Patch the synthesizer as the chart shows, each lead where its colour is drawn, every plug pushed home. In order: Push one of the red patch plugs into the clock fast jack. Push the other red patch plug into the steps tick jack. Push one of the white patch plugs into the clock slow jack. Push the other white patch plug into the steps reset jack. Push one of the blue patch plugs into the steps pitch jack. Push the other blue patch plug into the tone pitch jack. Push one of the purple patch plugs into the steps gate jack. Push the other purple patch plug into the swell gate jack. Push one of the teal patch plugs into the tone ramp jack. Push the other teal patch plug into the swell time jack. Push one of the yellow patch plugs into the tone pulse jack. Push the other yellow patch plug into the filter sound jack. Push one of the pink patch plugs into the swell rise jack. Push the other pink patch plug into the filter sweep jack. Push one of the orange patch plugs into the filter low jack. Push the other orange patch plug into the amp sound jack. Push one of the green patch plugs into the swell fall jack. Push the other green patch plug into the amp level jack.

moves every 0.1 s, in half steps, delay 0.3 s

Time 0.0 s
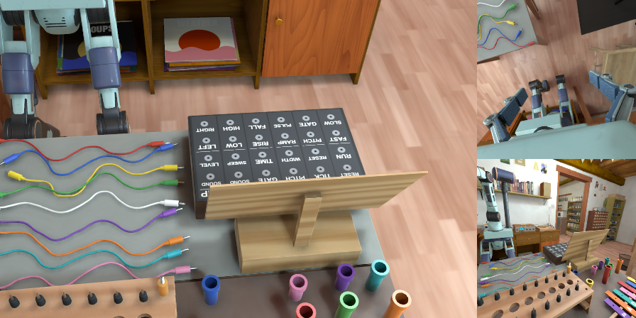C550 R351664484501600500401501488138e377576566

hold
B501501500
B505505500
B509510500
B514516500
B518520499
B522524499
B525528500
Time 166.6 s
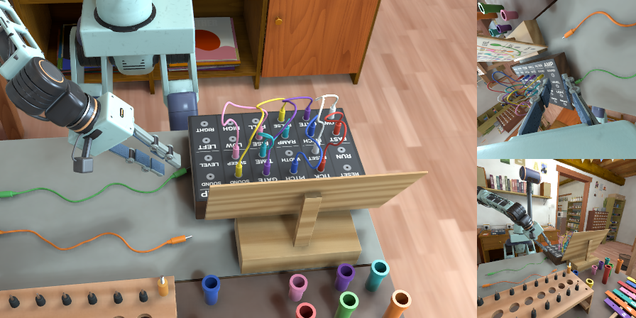C550 R476698414563577515422563505035e386624478

R496528459548540500500
R500534460548540500500
R503538463548540500500
R508542469549538498500
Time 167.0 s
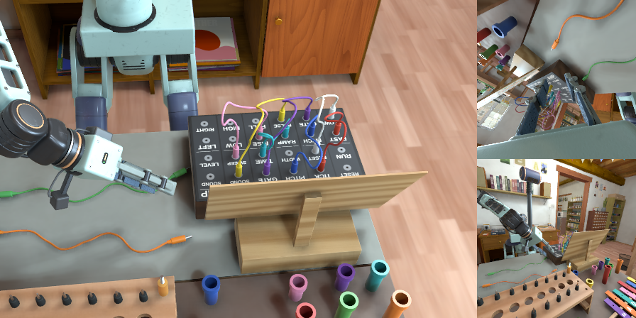C550 R473702404567571522430551550042e393631469

R510546474549538498500
R512546481544534499500
R511540485538528499500
R509528490528520498500
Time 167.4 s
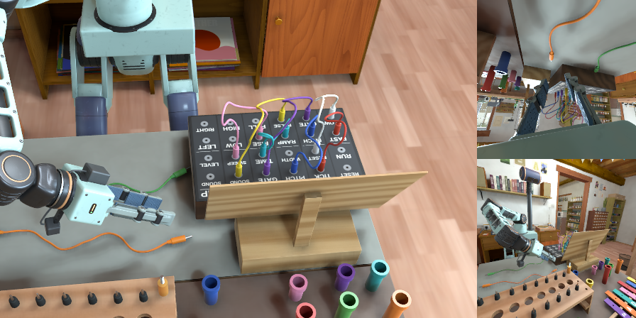C550 R474711397575561527450525583042e399642460

R506518494517512499500
R503508499
hold
R500500500
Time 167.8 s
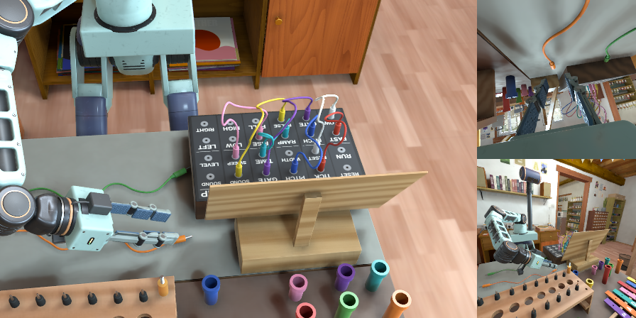C550 R477718393580553528467502594042e403652455

hold
R500502500500500500479
R504504501
R508508502500502500500e491510501
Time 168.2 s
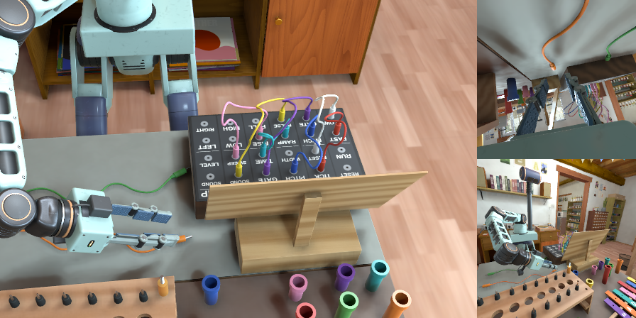C550 R477719393581552527468500595042e404653455

R511516504e493510502
R511522504500502500500
R512526502500502500500
R510526501
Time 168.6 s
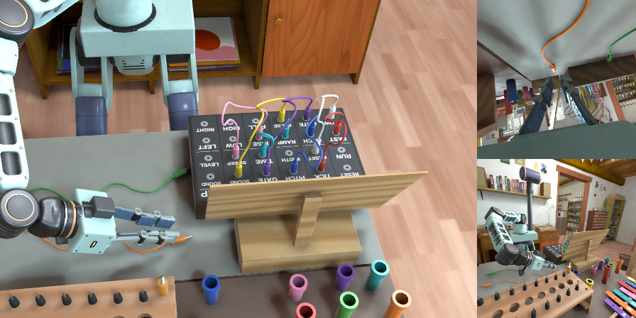C550 R478720394581552527468500595021e403654455

R506524502
R502520501
R500514500
R500510500
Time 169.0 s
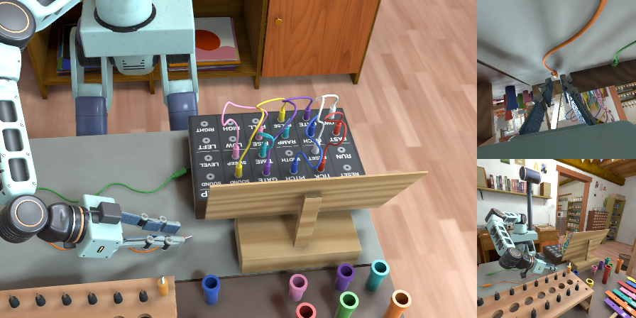C550 R480726394581552526469500595021e403656455

hold
hold
R500504500500500500490
R500504500500500500490
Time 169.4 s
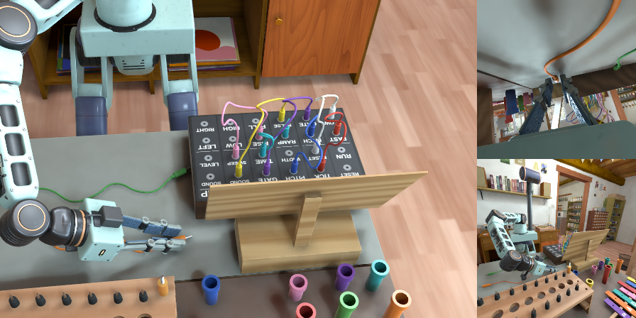C550 R480728394581552526469500595021e404658454

R500504500500500500481
hold
hold
hold
hold
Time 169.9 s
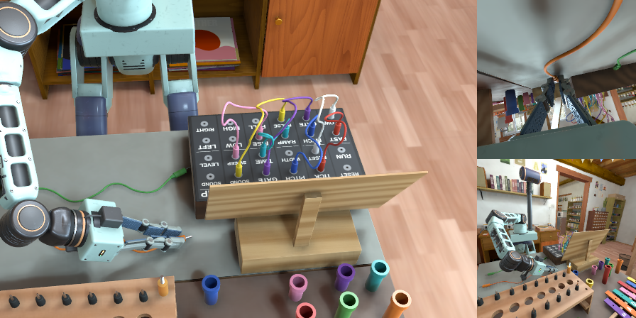C550 R480728394582552526469500595012e404659454

hold
Re504492499
Re514476496
R500502500499500502500e525466493
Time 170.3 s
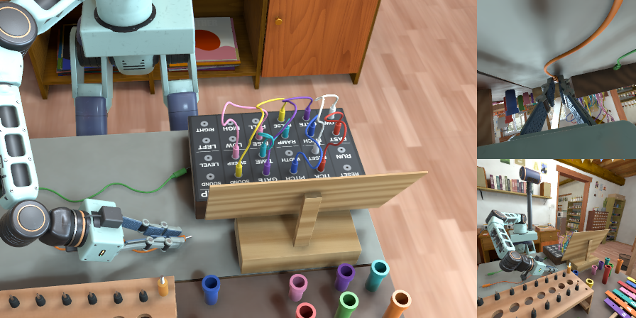C550 R480728394582552526469500595011e404659454

Re536458490
Re539464489
Re539470489
Re538472493
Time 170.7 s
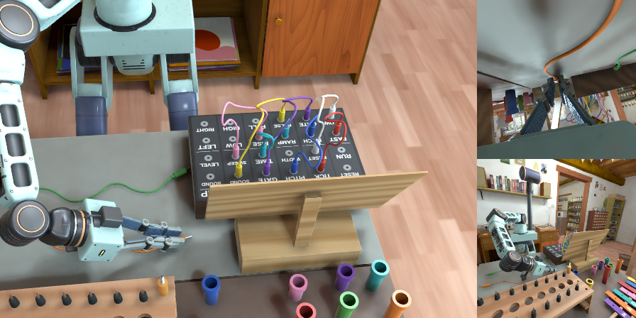C550 R480728394582551526470500595011e406655454

Re540476492
Re542478492
Re544480493
R500496500e537482495
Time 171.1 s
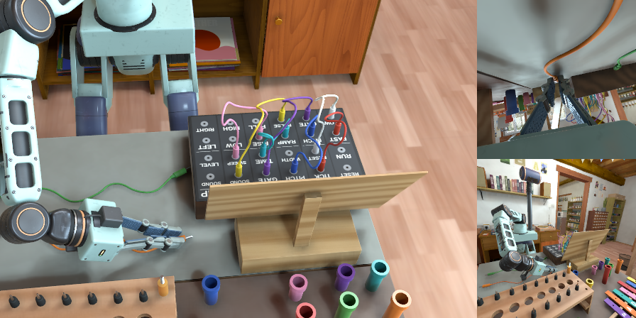C550 R481728394582552526470500595011e414649452

R500488500e519484500
R500474500e507478504
R497458501
R497446510497498501500
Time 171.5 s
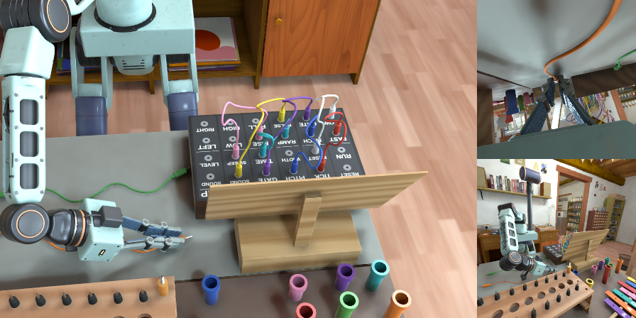C550 R480728394581552526470500595011e422645450

R490440524494496505500
R483440543491494510500
R474444563487490515500
R471450579481486519500
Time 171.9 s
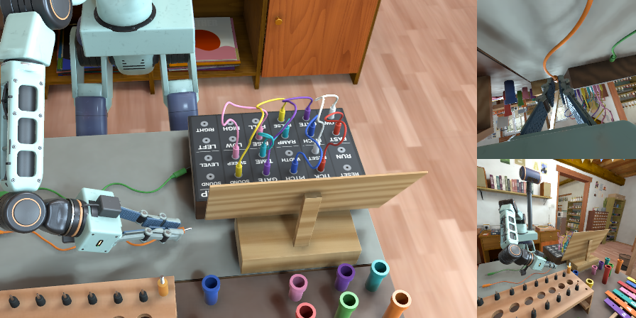C550 R480720395581553526469501595011e423637452

R470452589479482521500
R471454594478480523500
R475458595478480524500
R481458595475478528500
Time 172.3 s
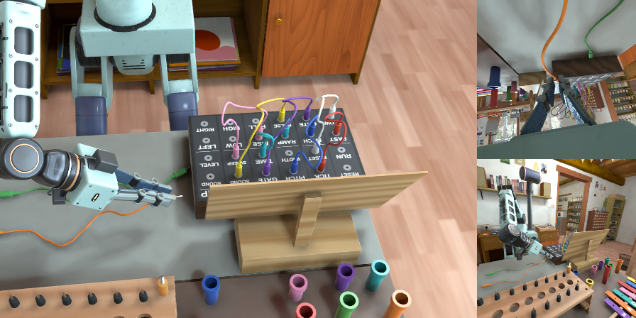C550 R475708408573563524463508593011e423614463

R489458597470474530500
R501464597467470532500
R514472590465466533500
R531480581462464534500
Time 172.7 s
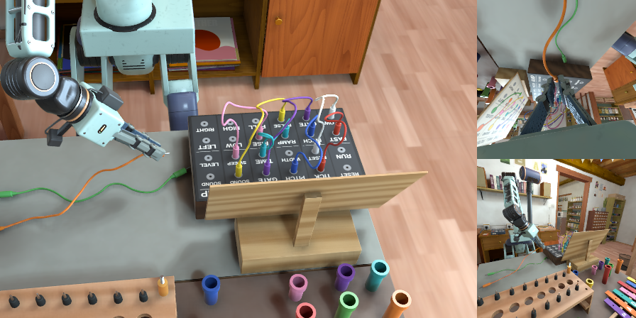C550 R470699429557580519449516584011e429591486

R549490565460462534500
R564504549460462534500
R575518529458462533500
R579524516459466529500
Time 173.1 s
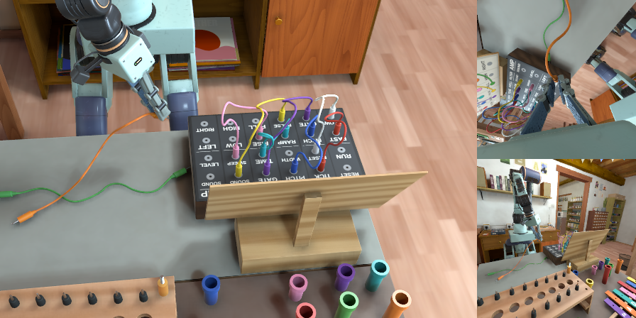C550 R473693449532595505426522564011e441576516

R574526504465472525500
R568528498468476522500
R565530493471478518500
R563530492471478518500e539514443
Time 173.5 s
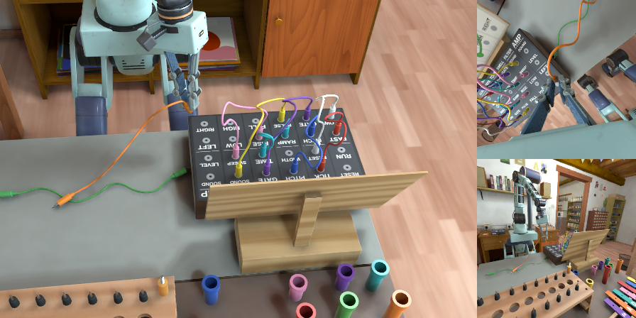C550 R487696456509598480407515534011e447574531

R560528489469480518500e554518448
R547520490475486513500
R528512492485492508500
R510504495493496502500
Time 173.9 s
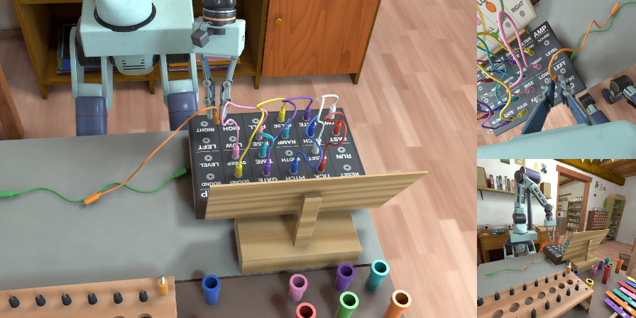C550 R502703456499591459401505514011e452576520

hold
hold
hold
hold
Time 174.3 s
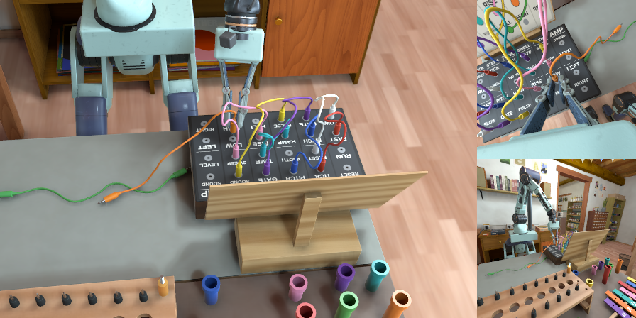C550 R509706454497585448400499506011e460579514

R501504498
R501508498
R501512498
R500514500
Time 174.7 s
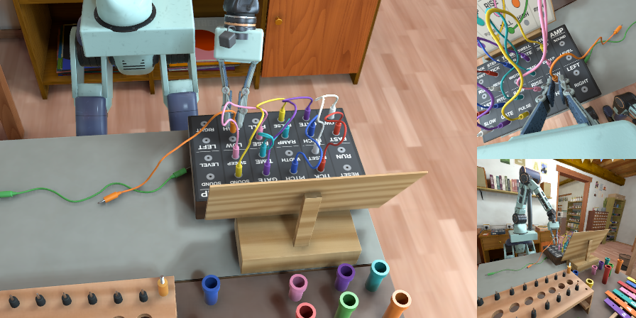C550 R509706454497585448400500506011e460579514

R500514500
R500514500
R500516500
R500520500
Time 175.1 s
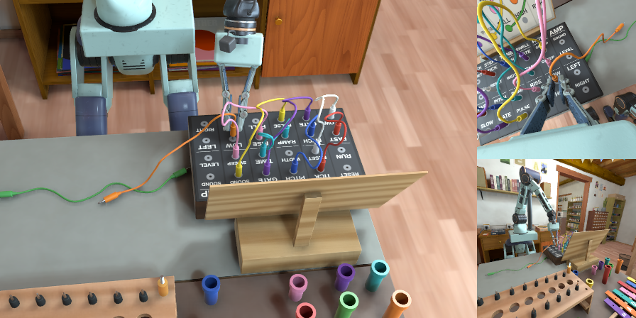C550 R509708454497585448400500506011e461580512

R500524500
R500526500
R500528500
R500524500
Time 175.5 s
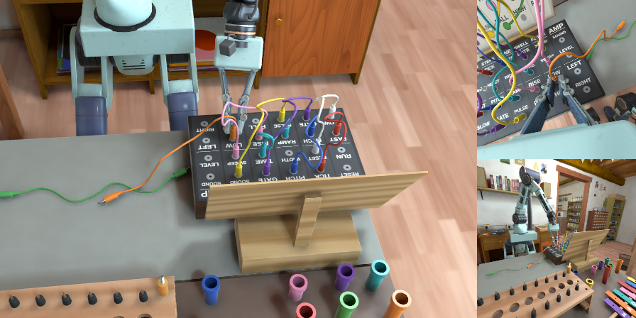C550 R509711454497585447400500506011e463580510

hold
hold
R500514500
R500504500506500500510
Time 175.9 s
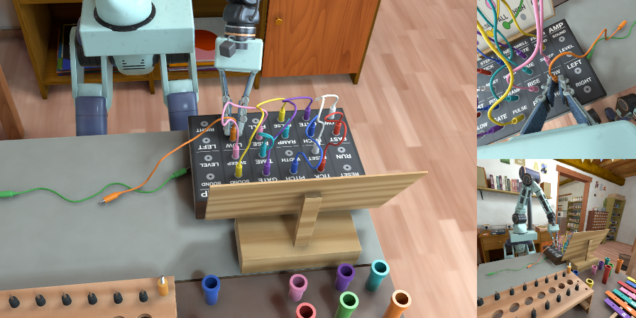C550 R509712454497584446400500506011e465581509

R500502500504500499509
hold
hold
R499498502
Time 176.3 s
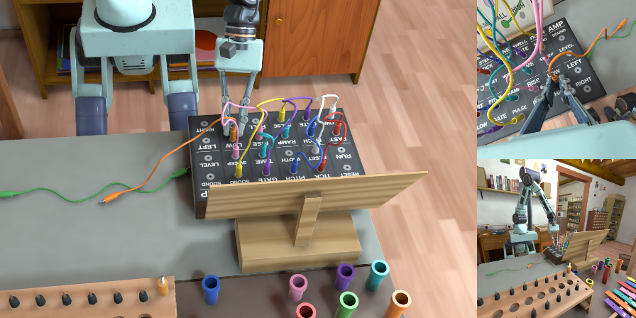C550 R509712454496585447400500506019e464581509

R499492504
R500486508502498501500
R500474515505494506500
R497462518507488511500
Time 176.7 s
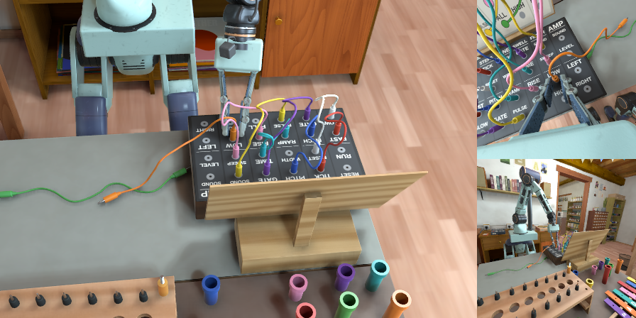C550 R509712454497585448400500506020e464581509

R491456516514478517500
R484456510520468523500
R477460501523458528500
R467466492524454531500
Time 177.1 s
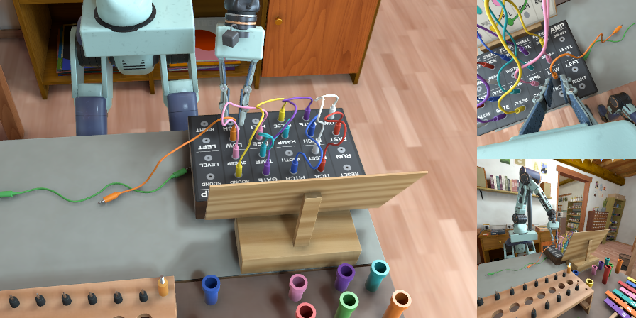C550 R508705457496587451400494499020e460579514

R453472481525452533500
R444476472525450533500
R436482463523448532500
R430490457522448532500
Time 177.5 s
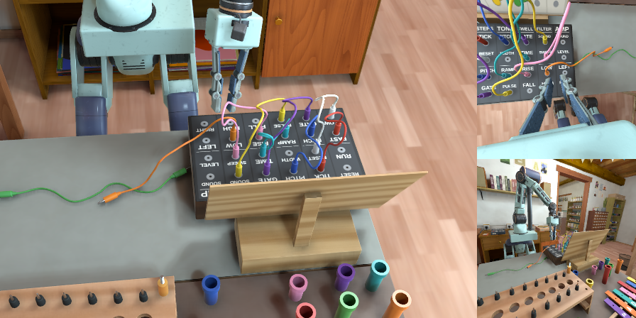C550 R502697457490593464409477466020e453576520

R425498452520448531500
R422502448519448533524
R422508448517448533500
R424514447517450533500
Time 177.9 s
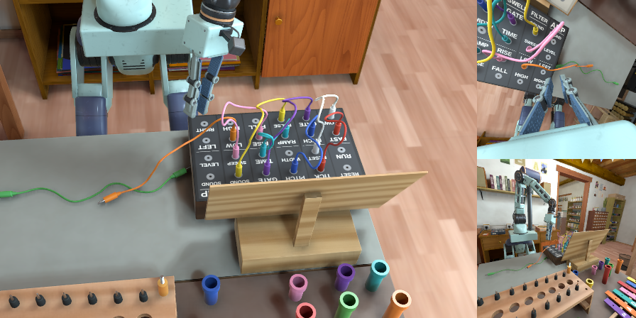C550 R488693449479595475436468431020e451577517

R426522450517450534500
R434528450516450536500
R438534456515450538500
R449538461513450538500
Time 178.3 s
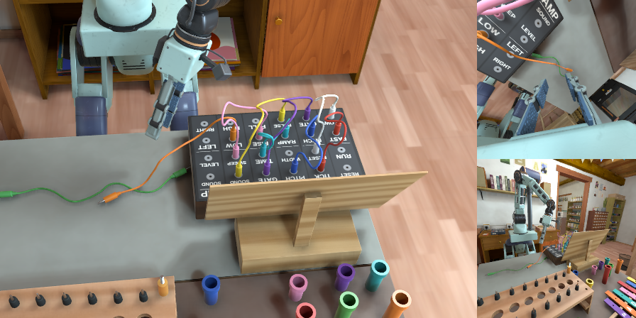C550 R471696437466592478475469408044e449579508

R458544468513450540500
R466548475513454540500
R478548483512460535500e522538444
R487542488511466531500
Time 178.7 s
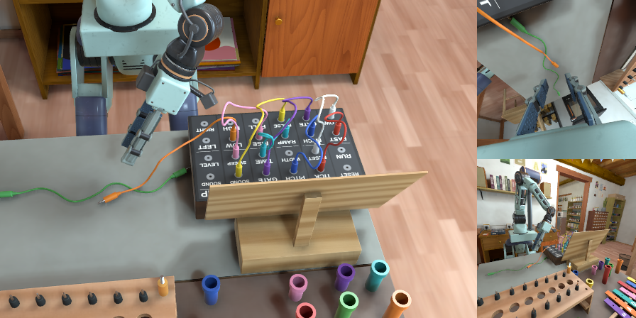C550 R458703428451583473519480404044e450584496

R494530494507476523500
R498520499504484514500
hold
R500504500499498502500
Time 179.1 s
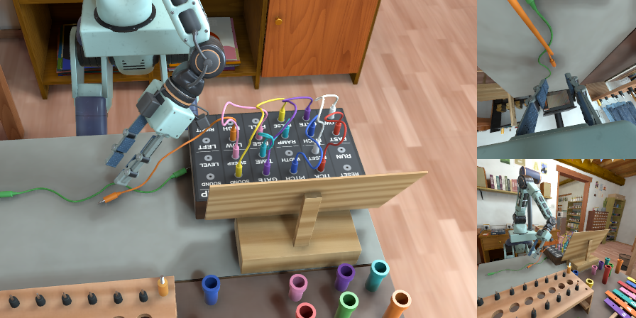C550 R453713424440572465548498412044e455592484

hold
hold
R496504499500500500477
R495512496
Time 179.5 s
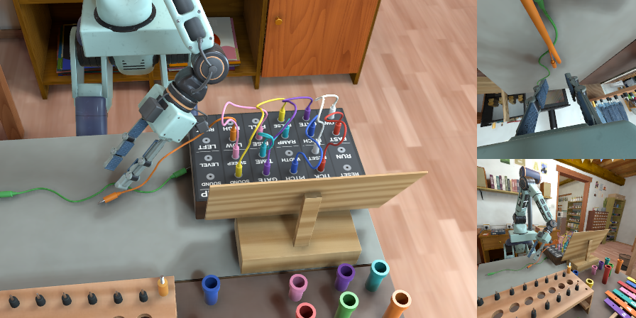C550 R453715424438569462553501415044e457594481

R490524493499502502500
R486532491
R486538491497500501500
R487540494497500501500
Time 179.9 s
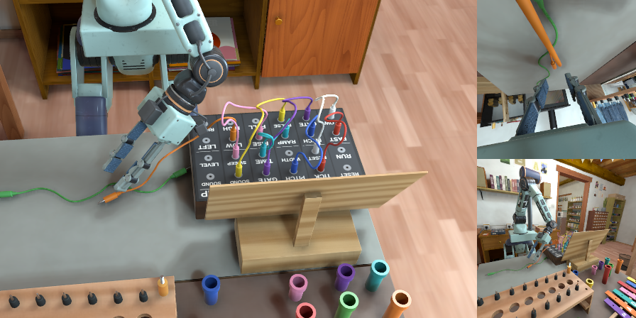C550 R452717423438569462552501415044e457595480

R493534496
R497526497
R500518500
R500510500
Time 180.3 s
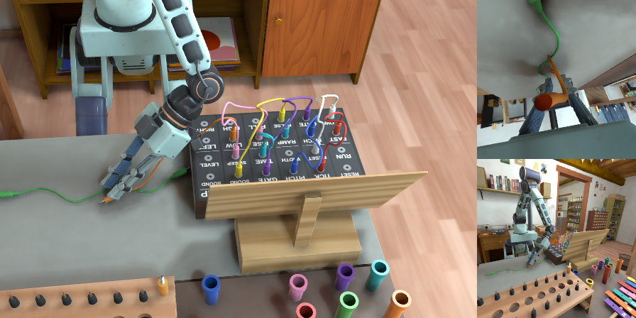C550 R449725422437567462551500414021e459601474

R500504500
hold
hold
R500500500500500500479
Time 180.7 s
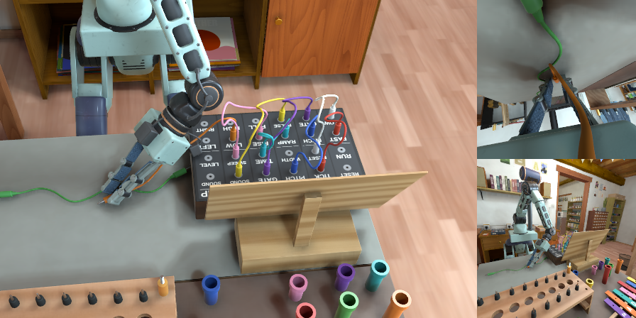C550 R449728421437567462552500414021e460603472

hold
hold
hold
hold
hold
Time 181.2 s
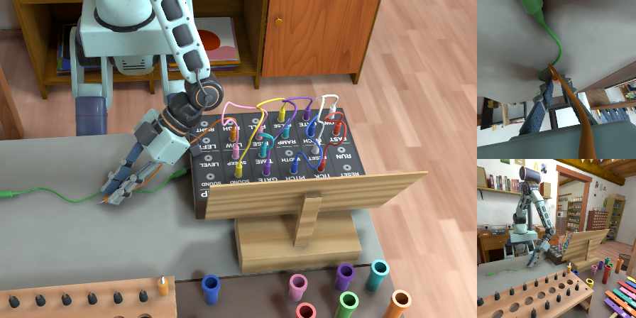C550 R449728421437567462552500414015e460604472

hold
hold
R500496500
R500486500501500496500
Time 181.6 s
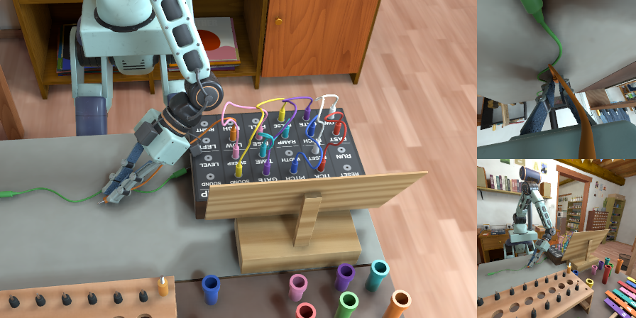C550 R449728421437568462552500414011e460604472

R502470501504504489500
R503450499508506480500
R508434500513510466500
R516420501517514453500
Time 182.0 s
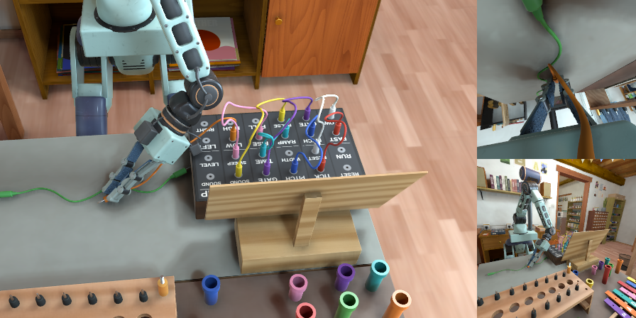C550 R449727421437568462552500414011e459602473

R531416501517518445500
R547422502518520441500e431464560
R566432504517522440500
R582448507515524444500
